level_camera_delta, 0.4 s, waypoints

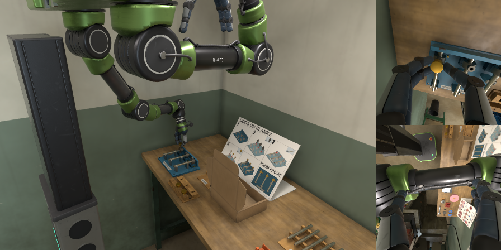R 48 11 683, 0 100 0, 80 0 60, 126, tips 0 -75 146, 12 74 147, -12 74 147. L -43 697 1350, -6 99 13, 54 15 -83, 16, tips 0 16 145, 12 -17 147, -12 -17 146. Base. Camera 1642, 0 39 92, 100 0 0

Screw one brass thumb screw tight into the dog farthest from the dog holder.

R500500501500500500500 L497502500511614503485t500491497i500509497m500508498 B500500500
